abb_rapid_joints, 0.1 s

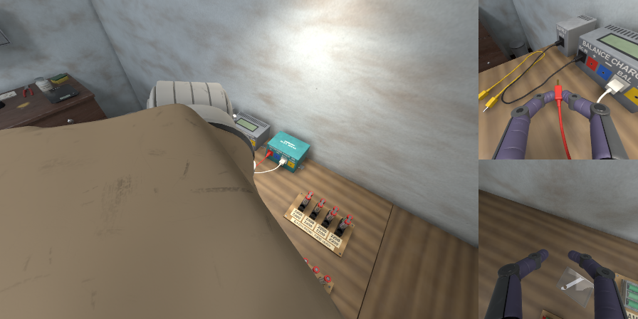R joints 27 46 -62 119 54 -96 132, 425 -378 1018, 52 -37 -77, -58 -82 0, 31, tips 0 -24 146, 0 24 146. L joints -10 -3 41 96 51 -37 94, 122 676 905, -8 81 -58, 100 7 -3, 6, tips 0 12 145, 0 -10 146. Torso joints 659. Base. Head 75 50. Camera 34 74 1524, 16 62 -77, 97 -26 0
T_ROB_R: MoveAbsJ [26.9,46.3,-61.5,118.6,53.8,-96.3,131.8], vmax, fine, tool0;
T_ROB_R: g_MoveTo 31.2;
T_ROB_R: Set_thumb [0.0,-24.0,146.1];
T_ROB_R: Set_index [0.0,23.8,146.4];
T_ROB_L: MoveAbsJ [-9.7,-2.7,40.7,95.9,50.6,-37.1,94.5], vmax, fine, tool0;
T_ROB_L: g_MoveTo 5.7;
T_ROB_L: Set_thumb [0.0,11.9,145.0];
T_ROB_L: Set_index [0.0,-10.4,145.7];
Set_torso [658.5];
Set_base [0.0,0.0,0.0];
Set_head [75.0,50.0];

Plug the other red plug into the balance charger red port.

T_ROB_R: MoveAbsJ [26.9,46.2,-61.4,118.5,53.8,-96.3,131.6], vmax, fine, tool0;
T_ROB_R: g_MoveTo 31.4;
T_ROB_R: Set_thumb [0.0,-23.4,145.6];
T_ROB_R: Set_index [0.0,24.1,146.5];
T_ROB_L: MoveAbsJ [-23.5,1.2,45.9,97.6,18.3,-35.0,110.7], vmax, fine, tool0;
T_ROB_L: g_MoveTo 0.0;
T_ROB_L: Set_thumb [0.0,-21.1,124.0];
T_ROB_L: Set_index [0.0,35.1,108.7];
